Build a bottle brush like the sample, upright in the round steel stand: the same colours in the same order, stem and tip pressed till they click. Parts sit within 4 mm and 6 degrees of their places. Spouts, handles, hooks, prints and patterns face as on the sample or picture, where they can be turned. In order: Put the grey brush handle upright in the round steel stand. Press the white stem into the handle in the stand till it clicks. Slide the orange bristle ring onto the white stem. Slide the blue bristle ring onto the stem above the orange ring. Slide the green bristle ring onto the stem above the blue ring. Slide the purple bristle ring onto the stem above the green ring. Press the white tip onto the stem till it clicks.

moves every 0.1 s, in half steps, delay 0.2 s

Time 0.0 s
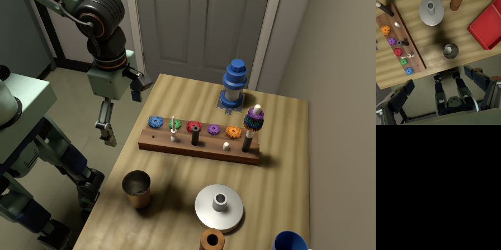C550 R458633366500600499470499405138e380526386

hold
B505502500
B515508500
B526514500
B529515500
B521511500
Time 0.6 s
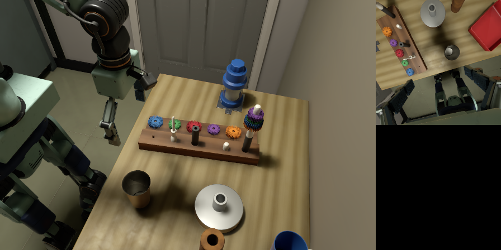C550 R464632367500600499470500405138e387526387

hold
hold
hold
hold
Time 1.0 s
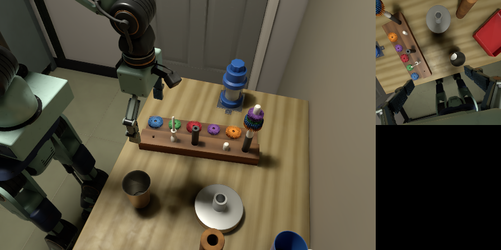C550 R471632368500600499470499405138e393526389

hold
hold
R510506506500500500460
R525516516500500500460
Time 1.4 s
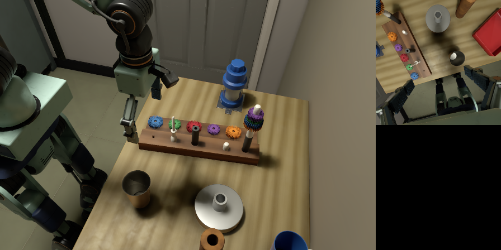C550 R470633368500600499470499405138e393526388

R545528531500496500460
R561536542500494500500
R572540548500492500500
R576542552501492498460
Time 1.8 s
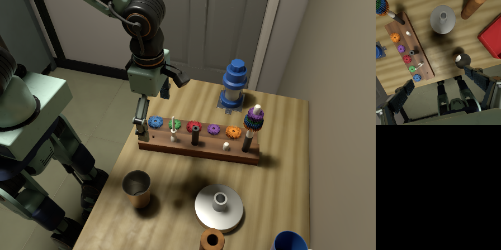C550 R479638374499600499472499404135e403529390

R575544551501492498460
R573548550500490497460
R564556545500490497460
R551560536501494498463
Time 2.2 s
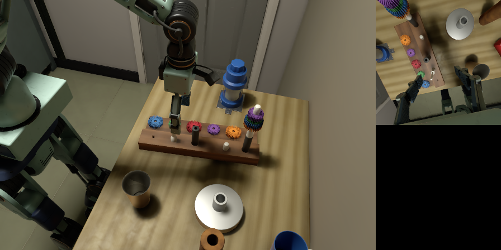C550 R494647384499600500478499403089e415535392

R531552522503496497500
R513536509
R502516501
hold
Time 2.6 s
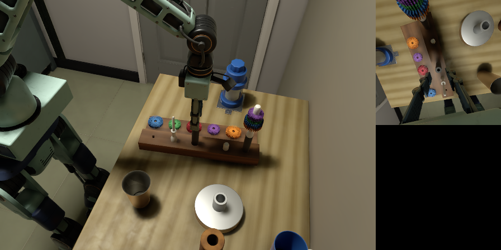C550 R504659390499600500482500402045e428543395

hold
R501500498
hold
R500500500
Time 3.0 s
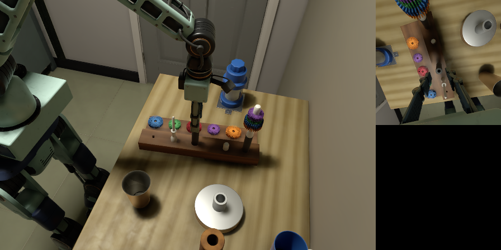C550 R504660391500600500482500402045e429543395

hold
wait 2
R498510499
R498524499
R498540499497500500500
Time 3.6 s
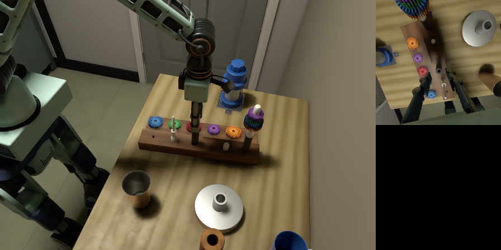C550 R504660390500600500482501402045e429543394

R500548500
R500542500
R500530500
R500514500
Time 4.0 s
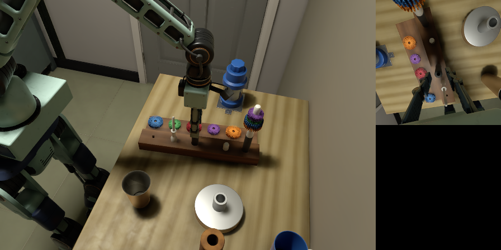C550 R503667390500600499482499402045e432546395

hold
hold
R498498499500500500468
hold
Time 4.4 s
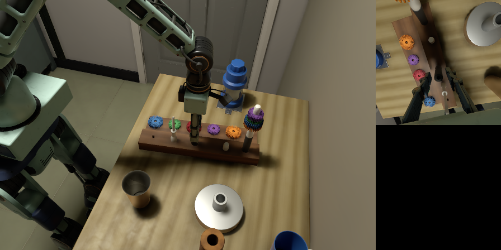C550 R503672390500600499482499402045e434548395

R500500500
hold
hold
hold
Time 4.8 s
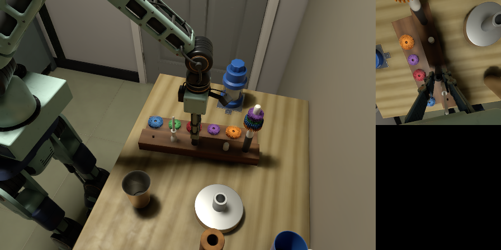C550 R503671390500600499482499402022e433548395

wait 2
R500484500
R500466500
R501448498
R501438493
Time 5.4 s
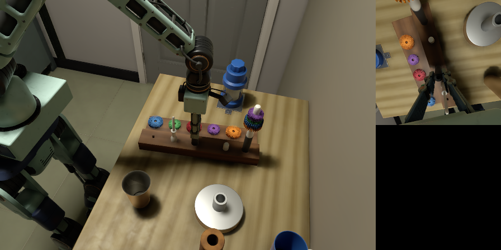C550 R503670390500600499482499402022e433547395

R510436469
R518442442
R525450419
R529456411
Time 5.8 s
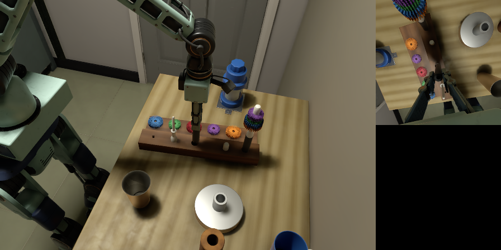C550 R504657388501600499482499402022e428543394

R531462405
R531468403500498500500
R531478400
R529488398
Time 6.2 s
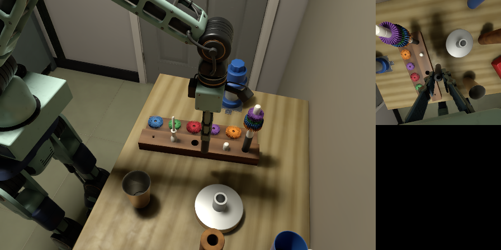C550 R511646366500600500482499402022e432546383

R529502401
R527514410
R519526438
R510526467
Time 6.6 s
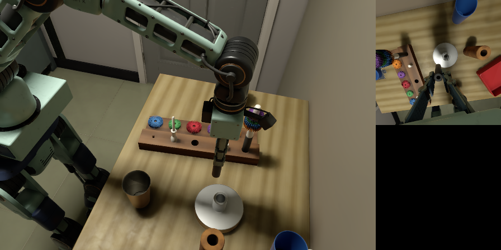C550 R517644346499600500483500401022e437553375

R503516490
hold
hold
R500498500
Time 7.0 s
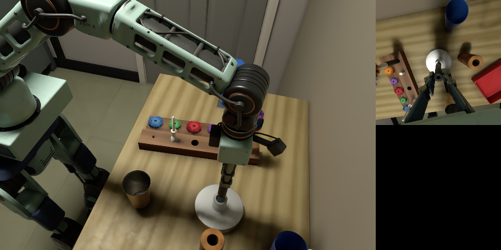C550 R519649337500600500483500401022e441559370

hold
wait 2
R498510499
R497520497
R500524497
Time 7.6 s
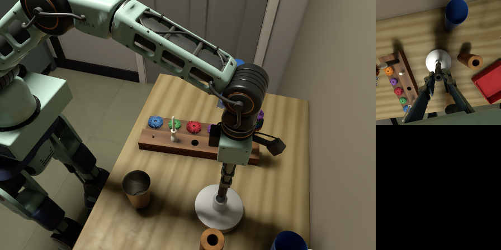C550 R519649337500600499483499401022e441559370

R500522500
R500524500
R500532500
R500544500
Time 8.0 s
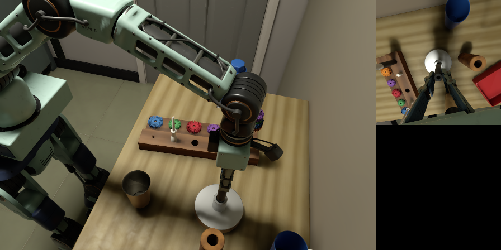C550 R519654336500600500483500401022e441560370

R500552500
R500540500
R500524500
hold
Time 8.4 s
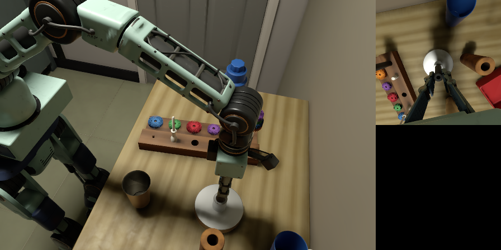C550 R519663337500600500483500401022e443562369

hold
R500502500500500500523
hold
hold
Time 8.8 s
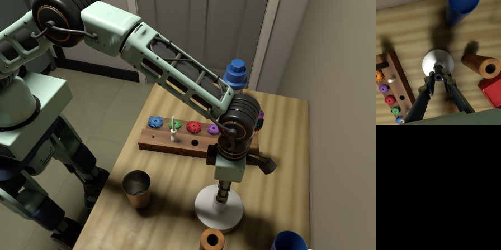C550 R519666337500600499483499401022e444563369

hold
R500496500
R500486500
R499472502
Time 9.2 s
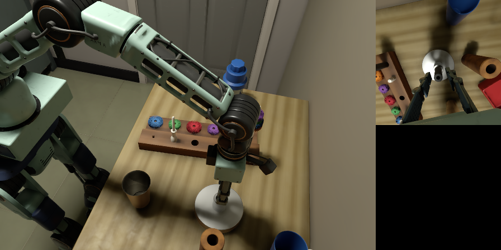C550 R519666337500600499483499401045e444564369

R495458506
R489452516
R475450539
R461452561500498500483
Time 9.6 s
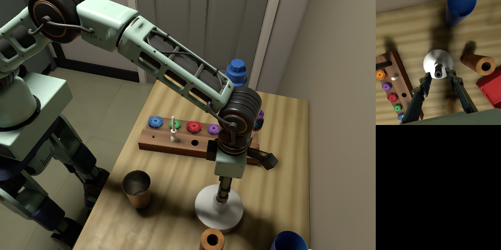C550 R519661337500600499483499401045e442561370

R453458573500496500500e451438548
R451466579502494501500
R451476582502494501500
R448482582502494501500
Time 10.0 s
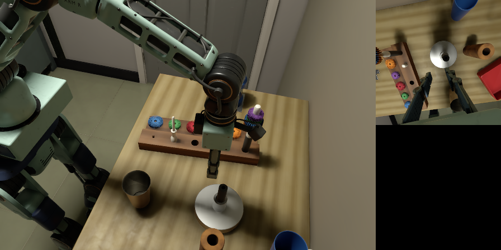C550 R511650349501600499484499401037e433549377

R448486585502494501500
R451492587502492501500
R453500586
R452508583500494500500
